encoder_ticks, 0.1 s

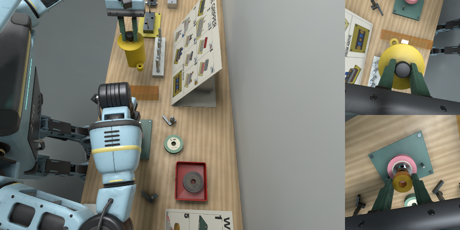R joints 113 34 -81 120 -86 98 -71, 400 -112 120, 0 -1 -100, 38 92 -1, 35. L joints 114 43 -61 105 111 -101 147, 450 159 254, -7 -34 -94, -98 20 0, 27. Torso joints 431. Camera 480 -383 777, 10 40 -91, 98 -18 3
3335,2431,1125,3410,1065,3165,1238,35,3349,2533,1351,3237,3307,895,3719,27,431

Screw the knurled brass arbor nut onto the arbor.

3332,2432,1123,3412,1062,3164,1239,0,3350,2533,1352,3237,3308,895,3719,0,431
